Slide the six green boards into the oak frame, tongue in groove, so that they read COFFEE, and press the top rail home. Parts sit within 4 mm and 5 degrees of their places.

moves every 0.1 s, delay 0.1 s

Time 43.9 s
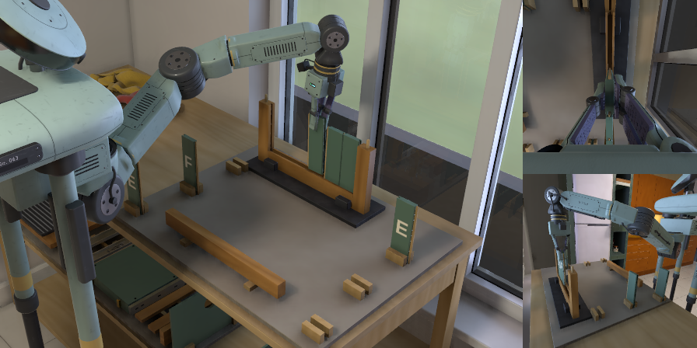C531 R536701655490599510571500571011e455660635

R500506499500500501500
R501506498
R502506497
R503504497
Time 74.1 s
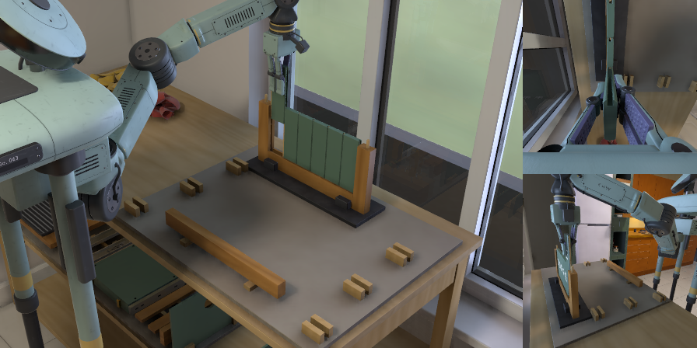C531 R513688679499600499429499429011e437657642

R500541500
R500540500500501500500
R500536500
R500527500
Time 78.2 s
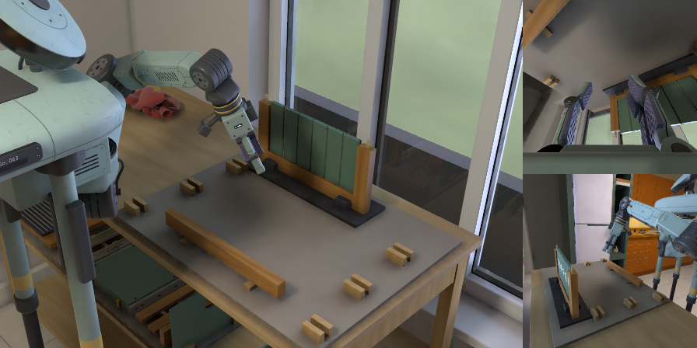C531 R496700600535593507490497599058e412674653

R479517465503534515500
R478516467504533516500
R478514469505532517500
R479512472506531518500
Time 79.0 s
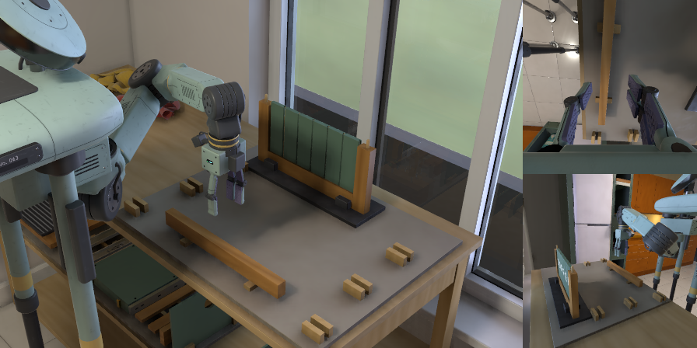C531 R481711577496600505568499573058e439673648

R498509498
R500505499e499499500
R501502500500500500500
hold
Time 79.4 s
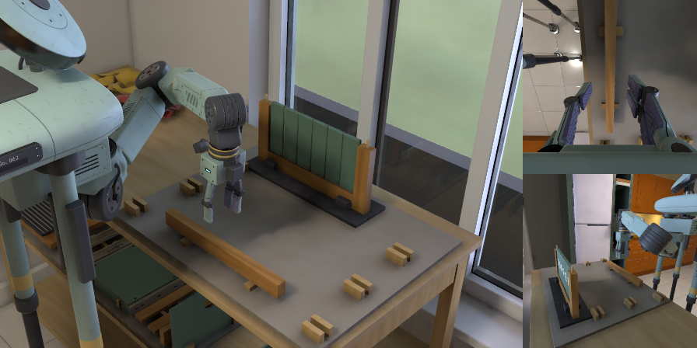C531 R480714576494600506570500571058e439673648

R500500500
hold
R500505500
R500519500
R500535500
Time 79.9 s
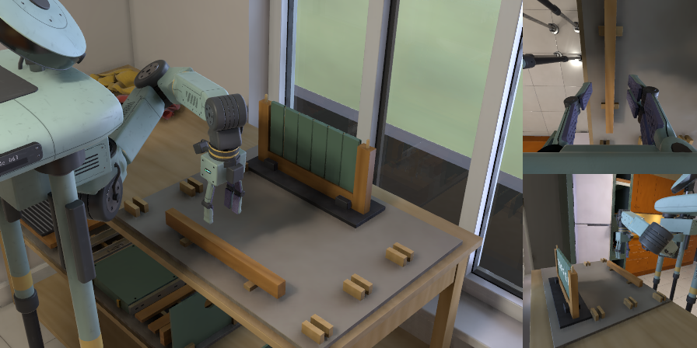C531 R480716576494600506570500571058e439675649

R500550501
R500554500500501499460
R499544500500501499460
R499529500500500499460
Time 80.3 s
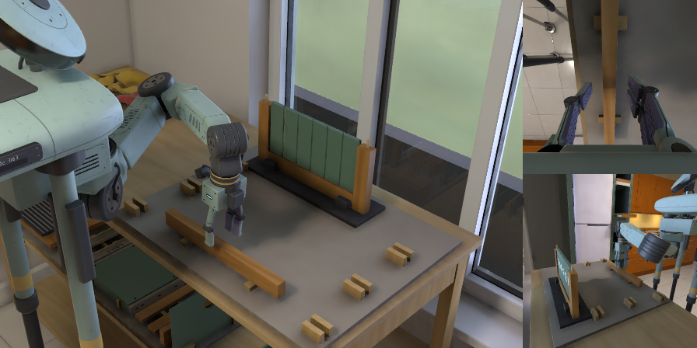C531 R480736576494600506571500571054e440686651

R500513500500500499460e498503501
R500504500500500500460
R500499500500500500465
hold
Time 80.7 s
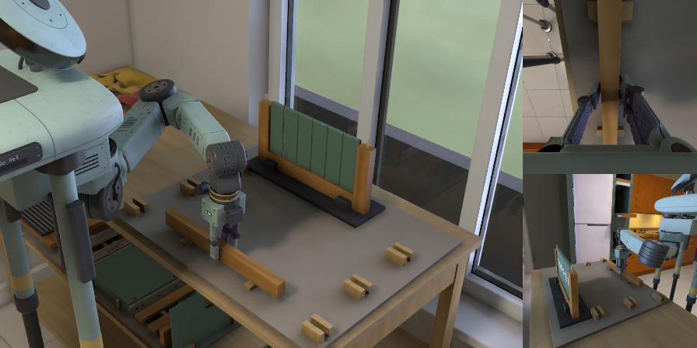C531 R480741576494600506571500571024e440687651

hold
hold
hold
R503489505500492500500
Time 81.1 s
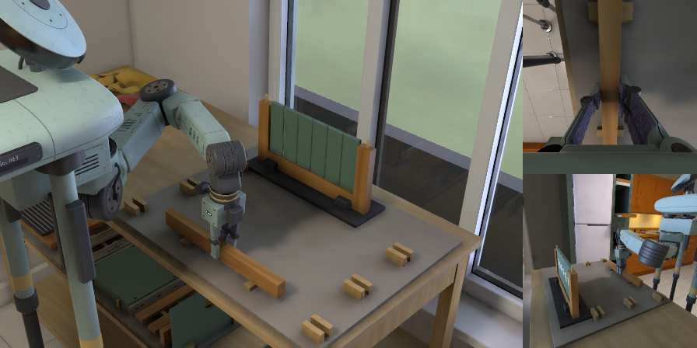C531 R480741576494600506571500571024e439687651

R506477510500483500500
R509467516500474500500
R512461521500467500500
R513458524500462501500
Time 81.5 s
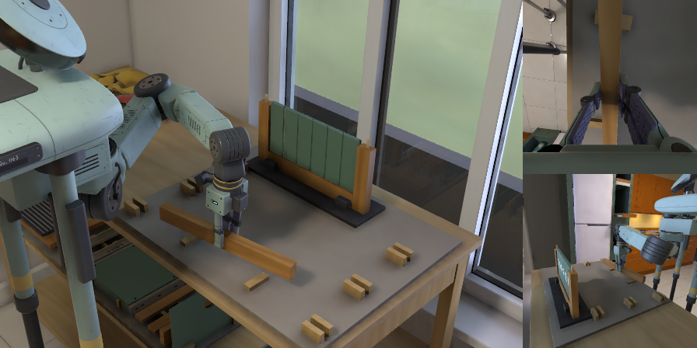C531 R482731581493600504549500587024e434680651

R514459524500461500500
R514461524500462500500e481471495
R515462525500462500500e480470494
R516462527500462500500
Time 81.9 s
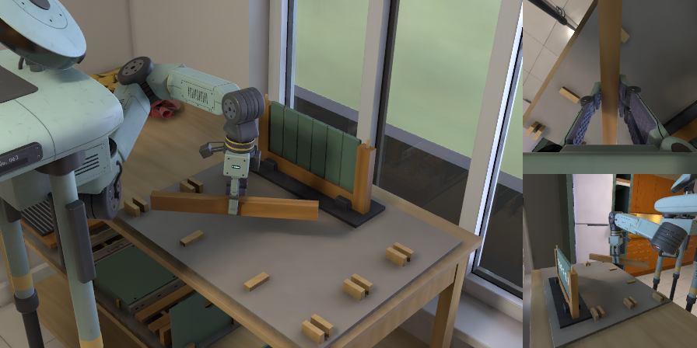C531 R488714591491600499495500600024e425668650

R518464528501463500500
R520465529501463500500
R522466531500463500500
R526466535500461499500e501483491
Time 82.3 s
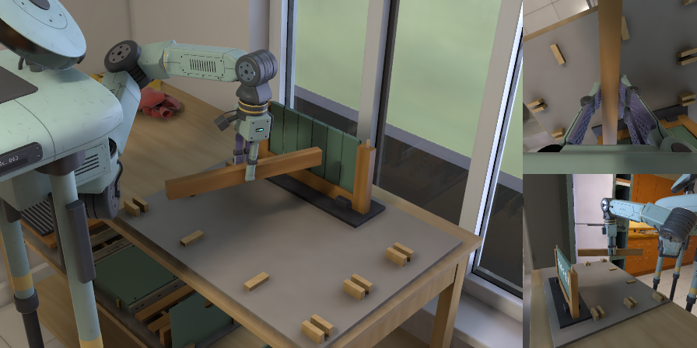C531 R496699603492600495444500583024e422658646

R528470537501462499500e508491494
R533474541501463500500
R536477544501463500500
R538481547501462500500e525498493
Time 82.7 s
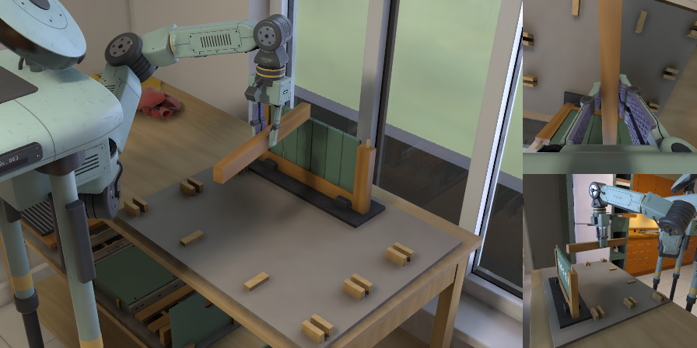C531 R508687619496600491409500541024e427653642

R536486546501463499500e527502494
R534493544501463499500
R532496543502461500500
R529501539502462500500
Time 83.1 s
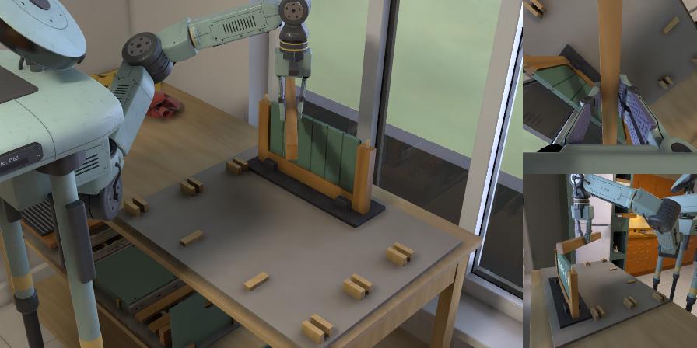C531 R520682636500599490400499495024e436653640

R527504537501463499500
R524507534501465499500
R519508528501470499500
R513511518501481500500
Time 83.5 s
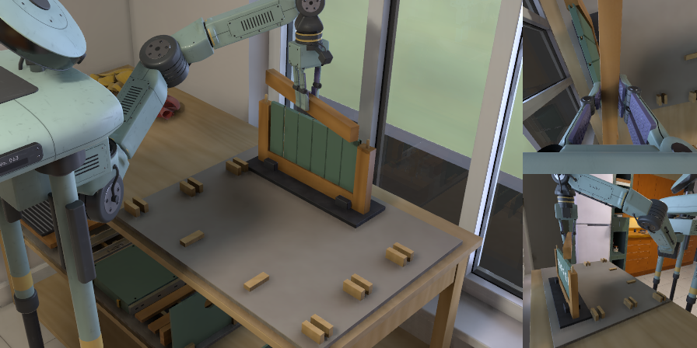C531 R531683652504600492417499444024e446654637

R506512509501491500500
R503511503501497500500
R501507501
hold
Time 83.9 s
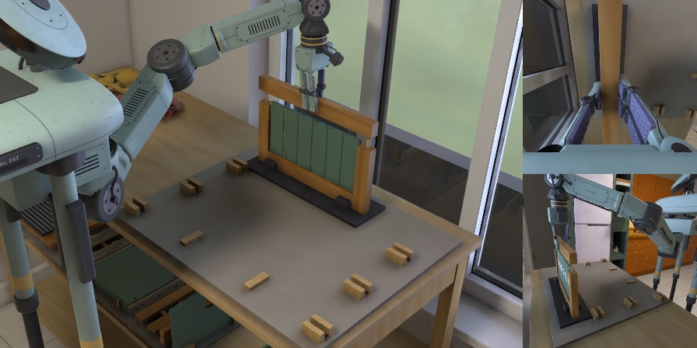C531 R534688657506600494429500429024e449656637

hold
hold
R500501499
R500504499
R500505500
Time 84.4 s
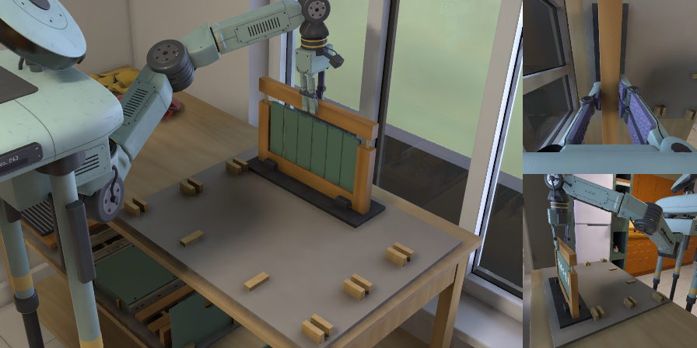C531 R534689657506600494429500430024e448657637

R500504500
R499503499
R499502499
R500501500
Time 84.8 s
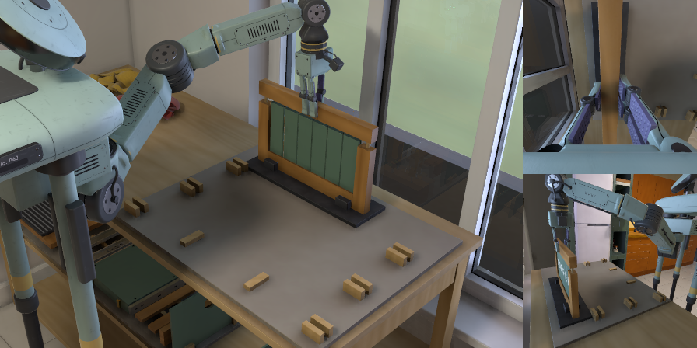C531 R534691657506600494429500430024e447657638

R501501501
R501503501
R500503500
hold
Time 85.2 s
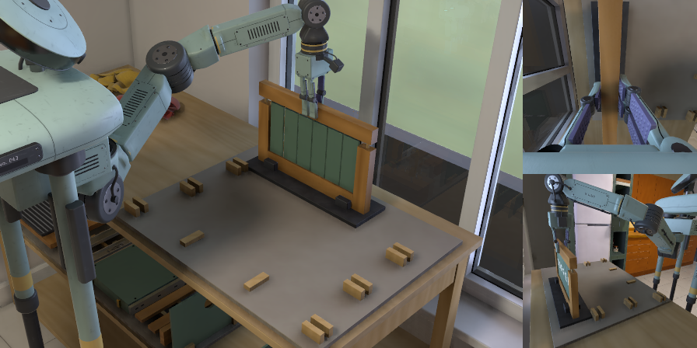C531 R534691657506600494429500430024e448658638

hold
hold
R500506500
R500512500500500499500
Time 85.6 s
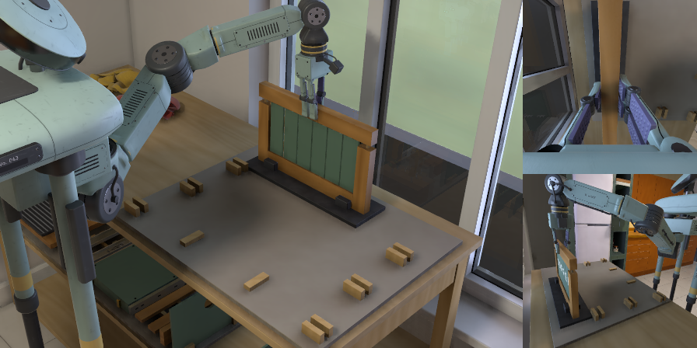C531 R534693657506600494429500430024e447658638

R499514500
R499510500
R500510500
R500513500
